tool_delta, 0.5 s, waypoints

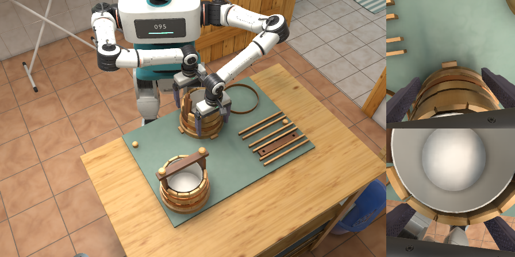R -36 1204 1030, 0 100 0, -86 0 -51, 122. L 53 1204 878, 0 100 0, -86 0 -51, 122. Base. Camera 1282, -2 81 58, 100 2 0

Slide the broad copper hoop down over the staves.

R500500315500500500500 L499501314501500500500 B500500500
